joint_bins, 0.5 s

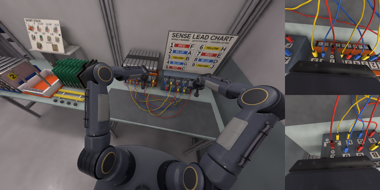R joints 11 45 11 74 -40 36 18, 679 -272 132, 48 0 -88, 0 100 0, 12. L joints -4 51 13 74 -56 41 44, 678 118 131, 48 1 -88, 0 100 1, 12. Torso joints 531. Base. Camera 50 15 718, 63 13 -77, 20 -98 0

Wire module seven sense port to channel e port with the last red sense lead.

128 141 131 105 130 133 119 0 131 141 132 103 133 133 113 0 128 128 128 128
